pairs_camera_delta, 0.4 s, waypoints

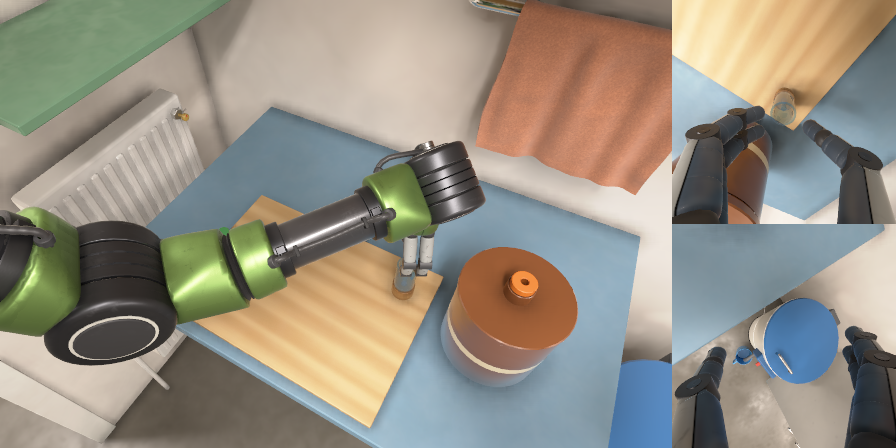R 431 302 514, 18 17 97, 77 -63 -3, 126, tips 0 -75 146, 12 74 147, -12 74 147. L 118 44 678, 1 63 77, 0 -77 63, 41, tips 0 30 145, 12 -29 147, -12 -29 146. Camera 696, -2 -62 -79

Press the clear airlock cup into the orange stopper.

R: position x=+0 y=+0 z=+0 thumb thumb_x=+0 thumb_y=+0 thumb_z=+0 index index_x=+0 index_y=+0 index_z=+0 middle middle_x=+0 middle_y=+0 middle_z=+0 | L: position x=+3 y=+32 z=+40 rotation rx=-0.2 ry=+0.3 rz=-0.2 grip=-2 thumb thumb_x=+0 thumb_y=-1 thumb_z=+0 index index_x=+0 index_y=+3 index_z=+0 middle middle_x=+0 middle_y=+2 middle_z=+0
